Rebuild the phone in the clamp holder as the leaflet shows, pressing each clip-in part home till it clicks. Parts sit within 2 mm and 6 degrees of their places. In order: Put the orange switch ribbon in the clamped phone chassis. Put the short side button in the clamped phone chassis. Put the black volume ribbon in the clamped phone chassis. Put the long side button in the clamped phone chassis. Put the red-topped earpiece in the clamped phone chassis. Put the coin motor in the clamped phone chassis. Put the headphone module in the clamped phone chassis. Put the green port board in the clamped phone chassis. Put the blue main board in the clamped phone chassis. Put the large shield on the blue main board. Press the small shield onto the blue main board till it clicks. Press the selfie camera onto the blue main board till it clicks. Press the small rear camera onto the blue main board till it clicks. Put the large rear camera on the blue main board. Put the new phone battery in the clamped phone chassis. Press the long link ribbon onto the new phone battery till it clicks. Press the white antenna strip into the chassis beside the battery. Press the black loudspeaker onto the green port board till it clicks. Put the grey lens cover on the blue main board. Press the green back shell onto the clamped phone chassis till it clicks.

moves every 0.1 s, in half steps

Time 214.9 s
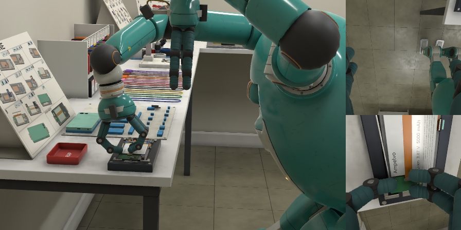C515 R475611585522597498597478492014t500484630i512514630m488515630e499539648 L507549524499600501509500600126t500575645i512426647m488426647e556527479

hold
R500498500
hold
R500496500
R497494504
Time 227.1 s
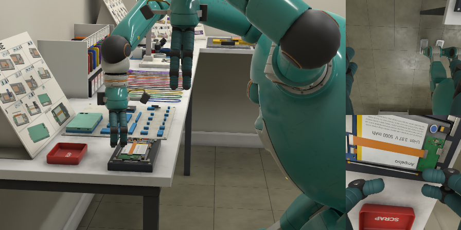C515 R469608591503600491515491402046t500468629i512531630m488531630e500523657 L507549524499600501509500600126t500575645i512426647m488426647e556526479

R496500506504526498500
R497500504503522501500
R497504504503514501500
R499508503502508499500
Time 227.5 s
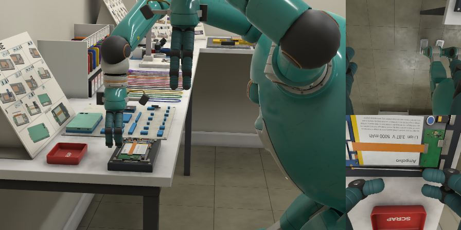C515 R468609592502600493501493400046t500468629i512531630m488531630e501522656 L507549524499600501509500600126t500575645i512426647m488426647e556526479

R499508503500504500500
R500506500
R500504500
hold
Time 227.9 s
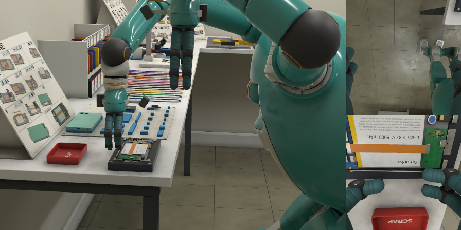C515 R468610592502600493499493400046t500468629i512531630m488531630e501522656 L507549524499600501509500600126t500575645i512426647m488426647e556527479

hold
hold
R502502499496504500500
R504504498489508501500
R504504498488508499500
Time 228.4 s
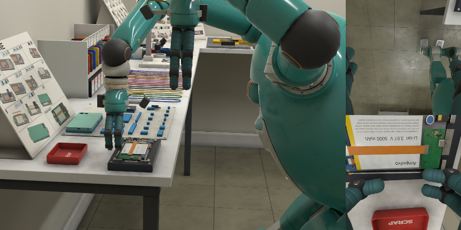C515 R468611592501599489496489401046t500468629i512531630m488531630e501522657 L507550524499600501509500600126t500575645i512426647m488426647e556527479

R504504498491506500500
R504504498494504501500
R504504498496504500500
R502504499
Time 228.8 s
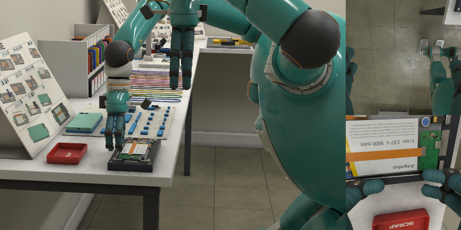C515 R469612591501599484492484402046t500468629i512531630m488531630e500522660 L507550524499600501509500600126t500575645i512426647m488426647e556527479

hold
R500502500
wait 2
R500502500
R500504500
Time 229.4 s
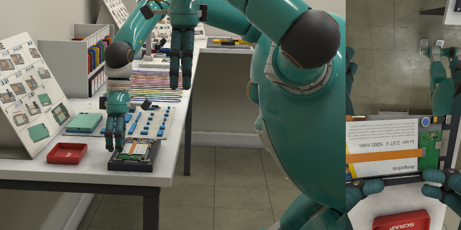C515 R469612591501599484492484402046t500468629i512531630m488531630e500522660 L507550524499600501509500600126t500575645i512426647m488426647e556527479

R498506501
hold
R500504500
hold
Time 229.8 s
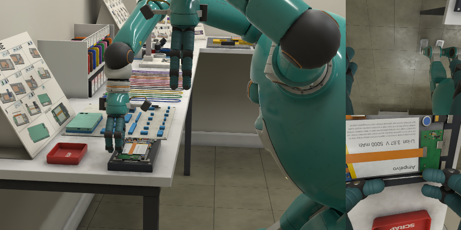C515 R469613592501599484492484402045t500468629i512531630m488531630e500523660 L507549524499600501509500600126t500575645i512426647m488426647e556526479

Rt500500501
hold
hold
hold
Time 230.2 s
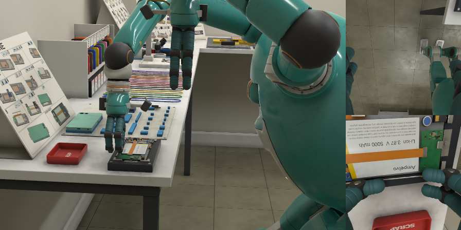C515 R469613592501599484492484402045t500468629i512531630m488531630e500523660 L507549524499600500509500600126t500575645i512426647m488426647e556526479

R497502499
R496502500
R496504500t500499501
R496502500
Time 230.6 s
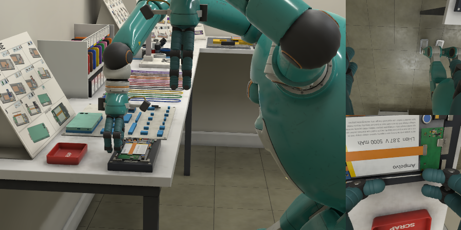C515 R468613592501599484492484402045t500468629i512531630m488531630e500523660 L507549524499600501509500600126t500575645i512426647m488426647e556527479

R496502500
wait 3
R500500500
R500498500
R500496500
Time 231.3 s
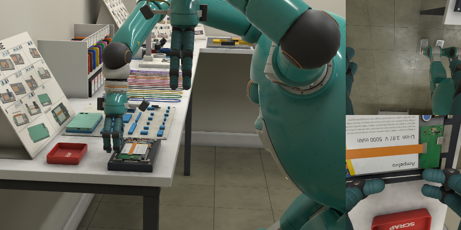C515 R468613592501599484492484402046t500468630i512531630m488531630e500523660 L507550524499600501509500600126t500575645i512426647m488426647e556527479

R500494500499500503500
R503496501500502509500
R505498502500502518500
R505498502500502520500
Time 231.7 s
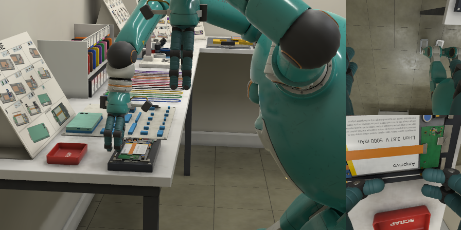C515 R468612592496599484492483402046t500468630i512531630m488531630e501519660 L507550524499600501509500600126t500575645i512426647m488426647e556527479

R503498501501502515500
hold
hold
hold
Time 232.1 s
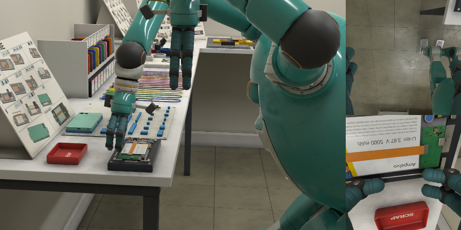C515 R469612592487598484493483402046t500468630i512531630m488531630e503516658 L507550524499600501509500600126t500575645i512426647m488426647e556527479

R504500498
R505500496
hold
R500502500
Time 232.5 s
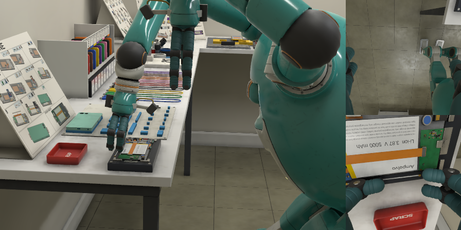C515 R469612591487598484493483402046t500468630i512531630m488531630e503515658 L507550524499600501509500600126t500575645i512426647m488426647e556527479

R500504500
R500504500
R500502500
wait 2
R500502500
hold
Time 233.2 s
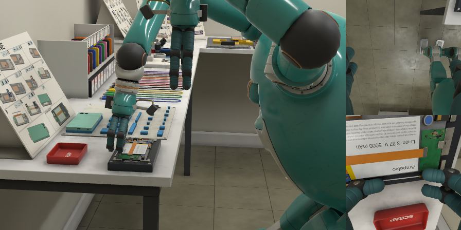C515 R469613591487598484493483402046t500468630i512531630m488531630e503516658 L507549524499600501509500600126t500575645i512426647m488426647e556526479

R500502500501498502500t500500499
R500502500501496502500
R498502501500494500500
R498500501497494499500
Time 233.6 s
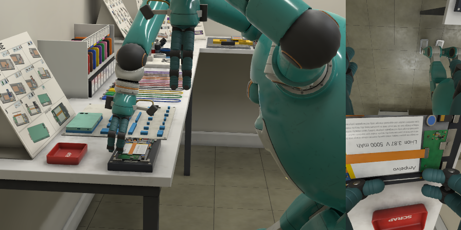C515 R469613591487598484496483402046t500468629i512531630m488531630e503516658 L507550524499600501509500600126t500575645i512426647m488426647e556527479

R497500499498494501500
R497500499500494500500t500500501
hold
hold
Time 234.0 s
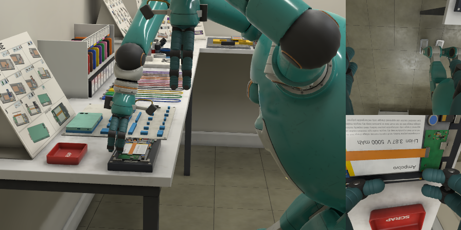C515 R469613591488598483499483402045t500468629i512531630m488531630e502517659 L507549524499600501509500600126t500575645i512426647m488426647e556527479

hold
R498500501
R496502500
R496502500
hold
R498500501
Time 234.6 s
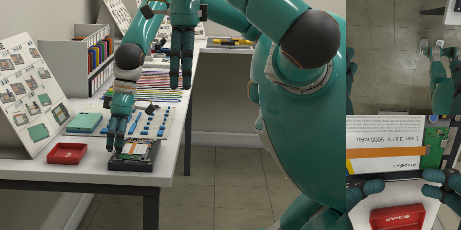C515 R468613591488598483499483401045t500468630i512531630m488531630e502517659 L507550524499600501509500600126t500575645i512426647m488426647e556527479

hold
hold
R498502501
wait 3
R497500499
Rt500499500
R500498500
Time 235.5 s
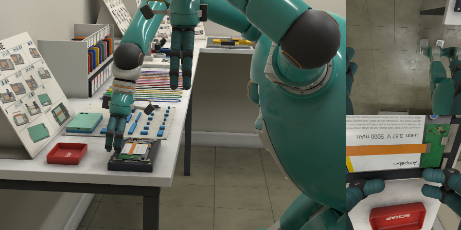C515 R467613591488598483499483402045t500468630i512531630m488531630e502517659 L507550524499600501509500600126t500575645i512426647m488426647e556527479

R500496500
R500494500
R500492500
R500492500
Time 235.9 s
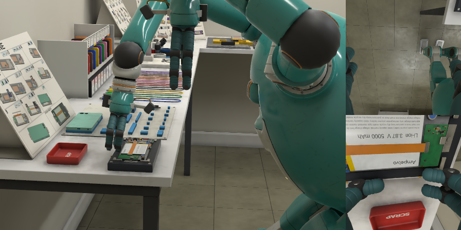C515 R467612592488598483499483402046t500468629i512531630m488531630e502517659 L507550524499600501509500600126t500575645i512426647m488426647e556527479

R500494500
hold
hold
hold
R500496500t500504500i500495500m500495500
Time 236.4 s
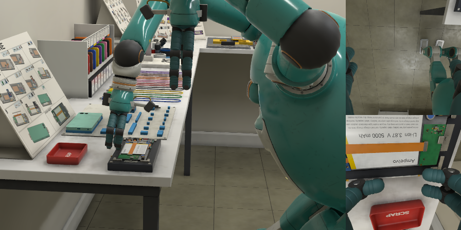C515 R467611592488598483499483402046t500468629i512531630m488531630e502516659 L507550524499600501509500600126t500575645i512426647m488426647e556527479

R500490500500498500500
R500488500500496500500t500506500i500495500m500495500
R500492500500492500500t500505500i500495500m500495500
R499496503499486498500i500495500m500495500
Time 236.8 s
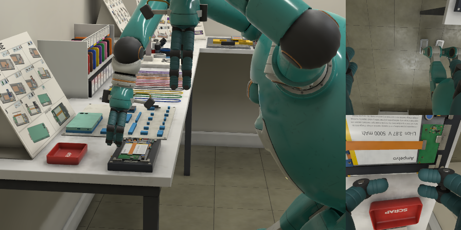C515 R467609592488598482502483402035t500473630i512525630m488525630e502516660 L507549524499600501509500600126t500575645i512426647m488426647e556526479

R500500504499480498500t500503500i500495500m500495500
R498502505498472496500t500503500i500495500m500495500
R498500505498466496500t500503500i500495500m500495500
R498500505498462496500t500503500i500495500m500495500
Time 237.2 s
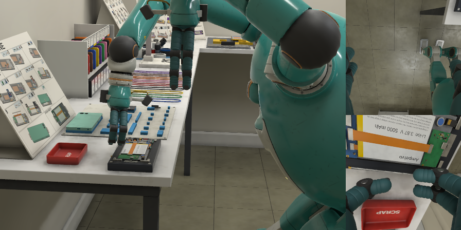C515 R467609593494598479522481404025t500477630i512519630m488519630e500520665 L507550524499600501509500600126t500575645i512426647m488426647e556527479

R498500505498462496500t500504500i500495500m500495500
R498502505497464495500t500504500i500495500m500495500
R498500505499464494500t500504500i500495500m500495500
R498500505500462496500t500504499i500495500m500495500
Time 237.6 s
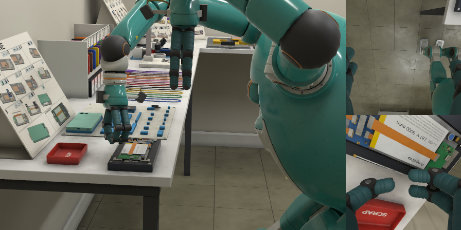C515 R467608594503597477547479414015t500481630i512513630m488513630e498526668 L507550524499600501509500600126t500575645i512426647m488426647e556527479

R500500504500462496500t500504499i500496500
R500500504500462496500t500504500
R499502503500462496500t500504500
R499502503500462496500t500504500
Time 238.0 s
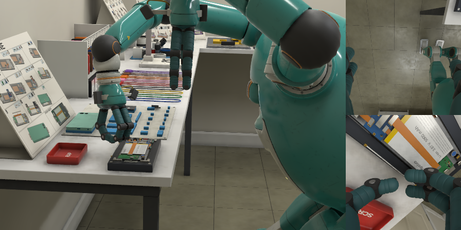C515 R467608595513597480569477432007t500486630i512510630m488510630e497531668 L507549524499600501509500600126t500575645i512426647m488426647e556526479

R498500505501464497500t500501499i500499499m500499499
R498500505501464497500t500501499i500498499m500498499
R499500503503462496500i500499500m500499500
R499500503503462496500t500502500i500499500m500499500
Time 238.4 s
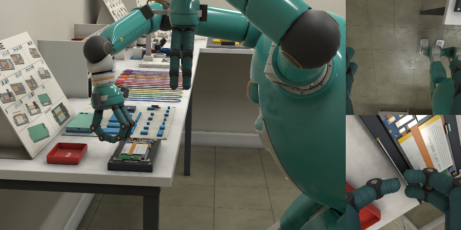C515 R467608596520597485585475454003t500488629i512508630m488509630e496535664 L507549524499600500509500600126t500575645i512426647m488426647e556527479

R500500504503462496500t500502500
R498502505503464496500i500499500m500499500
R500502504503464496500t500500501i500501501m500501501
R499500503501470497500t500500501
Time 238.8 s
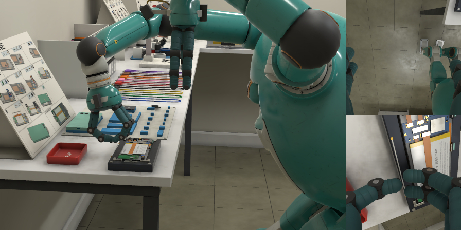C515 R467609597525596492593473475001t500490629i512508630m488508630e496539659 L507549524499600500509500600126t500575645i512426647m488426647e556526479

R501500502502476499500
R501504502502484499500
R500506500502490499500
R498512501
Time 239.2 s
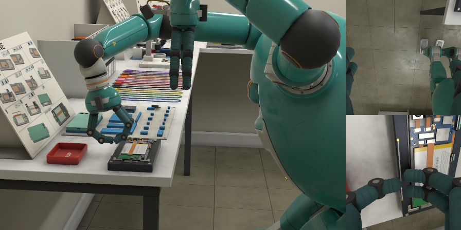C515 R467609598528596497596472491002t500489630i512509631m488509631e497540656 L507550524499600500509500600126t500575645i512426647m488426647e556526479

R500516500
R500514500
R500508500
R500504500
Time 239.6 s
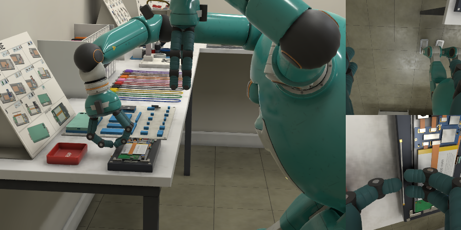C515 R467612598528596498596472492002t500489630i512509631m488509631e497542655 L507550524499600501509500600126t500575645i512426647m488426647e556527479

hold
hold
hold
R500502500
R500506500
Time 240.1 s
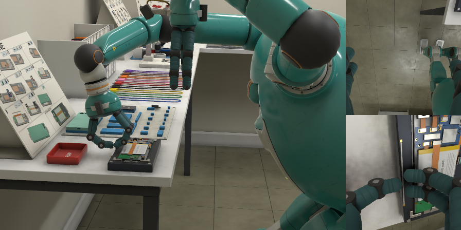C515 R467613598528596498596472492002t500489630i512509631m488509631e497542655 L507550524499600501509500600126t500575645i512426647m488426647e556526479

R502508499
R502508499
R500506500
R500504500
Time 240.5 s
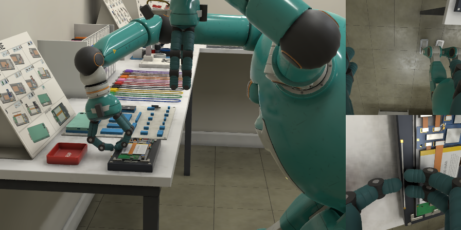C515 R467614598528596498596472492002t500489630i512509631m488509631e497543655 L507550524499600501509500600126t500575645i512426647m488426647e556527479

R500502500
R500502500
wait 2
Rt500504500i500496500m500496500
Rt500505500i500495500m500495500
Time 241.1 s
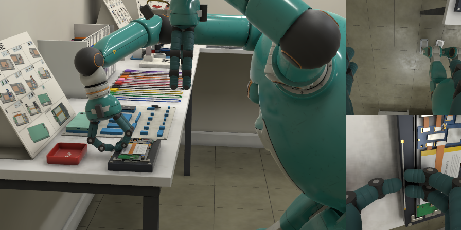C515 R467614598528596498596472492001t500490630i512508631m488509631e497543655 L507550524499600501509500600126t500575645i512426647m488426647e556527479

Rt500500499i500499500m500499500
Rt500502499i500499499m500499499
Rt500503498i500498499m500498499
hold
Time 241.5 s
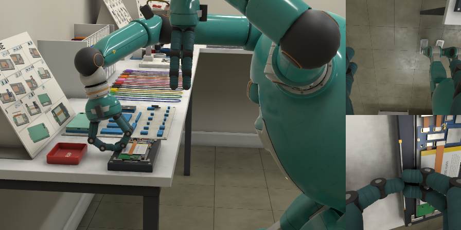C515 R467614598528596498596472492000t500493629i512506630m488506630e497543655 L507550524499600501509500600126t500575645i512426647m488426647e556527479

hold
hold
hold
hold
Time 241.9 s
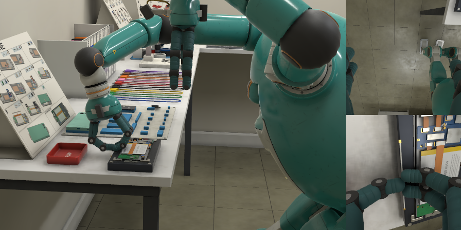C515 R467614598528596498596472492000t500493629i512505631m488505630e497543655 L507550524499600501509500600126t500575645i512426647m488426647e556527479

hold
R500498500
hold
R500496500
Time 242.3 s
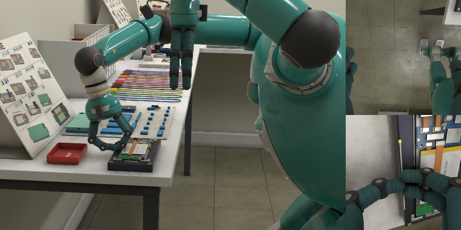C515 R467614598528596498596472491000t500493629i512505631m488505630e497543655 L507550524499600501509500600126t500575645i512426647m488426647e556527479

R500496500
R500494500
hold
hold
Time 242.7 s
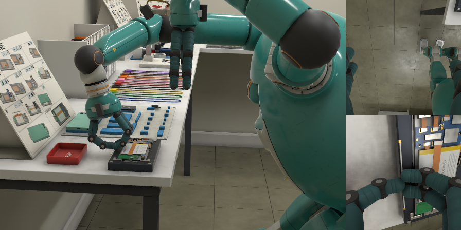C515 R467613598528596498596472491000t500493629i512505631m488505630e497542655 L507550524499600501509500600126t500575645i512426647m488426647e556526479

hold
R500494500
R500490500
R500488500
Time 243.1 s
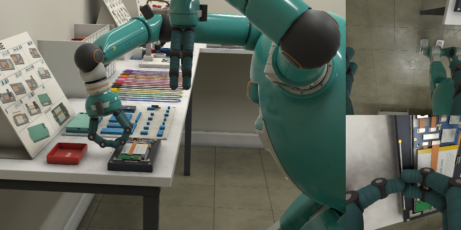C515 R467612598528596498596472492000t500493629i512505631m488505630e497542655 L507550524499600501509500600126t500575645i512426647m488426647e556526479

R502490499
R508494498500500496500
R517500499500498491500
R522502499501498488500
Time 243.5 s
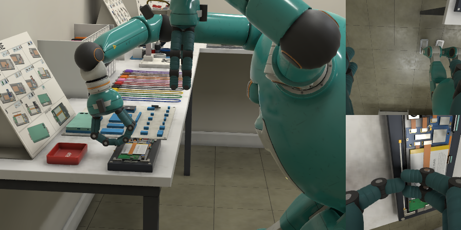C515 R469611598532595498595468492000t500493629i512505631m488505630e497541655 L507550524499600501509500600126t500575645i512426647m488426647e556527479

R521502497501500488500
R513502499501500493500
R504504500
hold
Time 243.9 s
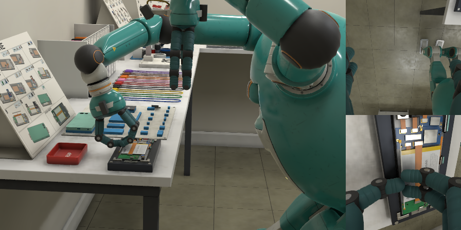C515 R472611597536593499593464492000t500493629i512505631m488505630e497543655 L507550524499600501509500600126t500575645i512426647m488426647e556526479

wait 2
R500502500
hold
R500504500
R500504500
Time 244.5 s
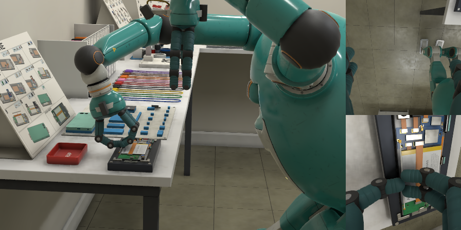C515 R472612597536593499593464492000t500493629i512505631m488505630e497543654 L507550524499600501509500600126t500575645i512426647m488426647e556526479

R500504500
R500504500
hold
hold
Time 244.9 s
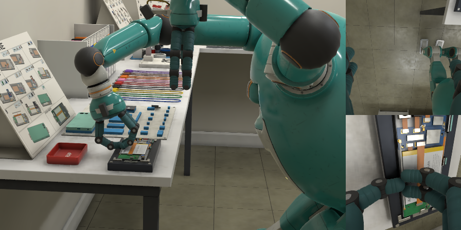C515 R472613597536593499593464492000t500493629i512505631m488505631e497544654 L507549524499600501509500600126t500575645i512426647m488426647e556527479

hold
hold
hold
hold
R500502500
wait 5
Rt500501499i500499499m500499499
R500500500t500501500i500499500m500499500
Rt500498500i500502500m500502500
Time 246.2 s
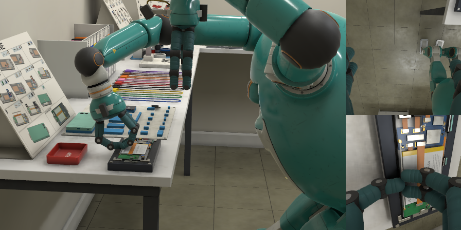C515 R472613597536593499593464492000t500493629i512505631m488505630e497544655 L507550524499600501509500600126t500575645i512426647m488426647e556527479

Rt500497500i500503500m500503500
Rt500495500i500505500m500505500
Rt500494500i500507500m500507500
Rt500495500i500506500
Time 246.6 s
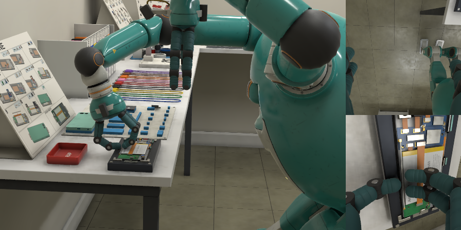C515 R472613597536593499593464492004t500488629i512510631m488510630e497544655 L507550524499600501509500600126t500575645i512426647m488426647e556527479

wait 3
Rm500501500
hold
R500498500
R500494500
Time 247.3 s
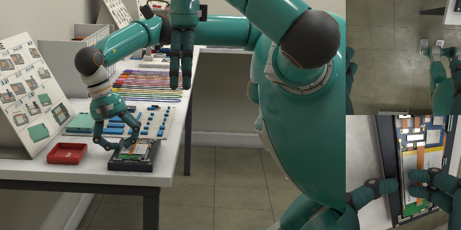C515 R472612597536593499593464492012t500485629i512514631m488514630e497544654 L507550524499600501509500600126t500575645i512426647m488426647e556527479

R500492500
R500492500
R500492500
R500494500
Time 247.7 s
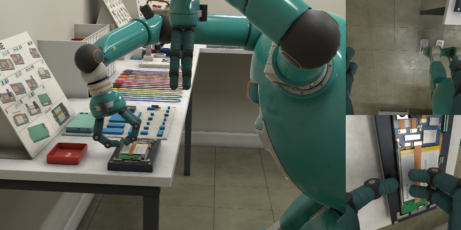C515 R472611597536593499593464492012t500485629i512514631m488514630e497543655 L507550524499600501509500600126t500575645i512426647m488426647e556527479

hold
hold
R507498477500500509500
R511498453500500518500
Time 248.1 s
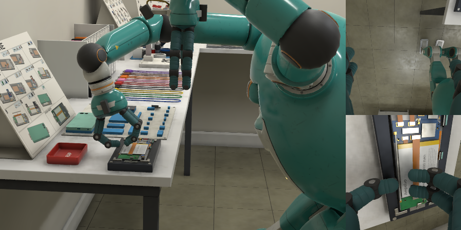C515 R473610594531595499595469492012t500485629i512514631m488514630e497542654 L507550524499600500509500600126t500575645i512426647m488426647e556527479

R515498442499498522500
R513500448499500521500
R507502468500500513500e508484479
hold
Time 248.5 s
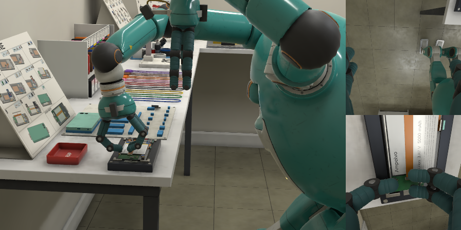C515 R474610585520598499598480493012t500485629i512514631m488514630e499538648 L507550524499600500509500600126t500575645i512426647m488426647e556527479

R500502500
hold
hold
hold
R502502499
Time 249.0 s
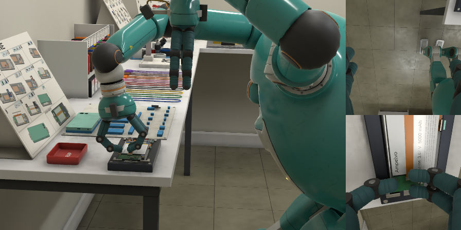C515 R474611585520598499598480493012t500485629i512514631m488514630e499537648 L507549524499600501509500600126t500575645i512426647m488426647e556527479

hold
R502504499
R500506500
hold
